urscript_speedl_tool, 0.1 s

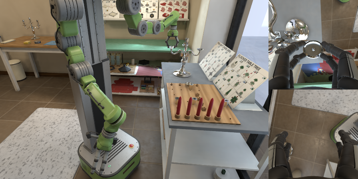R -180 667 512, -38 92 -13, -14 8 99, 126, tips 18 -74 147, 18 74 147, -18 74 147, -18 -74 147. L 345 389 1500, 2 100 0, -97 2 24, 39, tips 18 28 147, 18 -27 146, -18 -27 146, -18 27 146. Base. Camera 1379, 0 49 87, 100 1 0

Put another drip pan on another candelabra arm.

speedl(in_tool([0.000, 0.000, 0.000, 0.00, 0.00, 0.00]), a=5) # right
rq_move(0) # right
set_thumb([0.000, 0.000, 0.000]) # right
set_index([0.000, 0.000, 0.000]) # right
set_middle([0.000, 0.000, 0.000]) # right
set_ring([0.000, 0.000, 0.000]) # right
speedl(in_tool([0.003, -0.002, 0.025, 0.00, 0.00, 0.00]), a=5) # left
rq_move(206) # left
set_thumb([0.000, 0.000, 0.000]) # left
set_index([0.000, 0.000, 0.000]) # left
set_middle([0.000, 0.000, 0.000]) # left
set_ring([0.000, 0.000, 0.000]) # left
set_base([0.000, 0.000, 0.00])
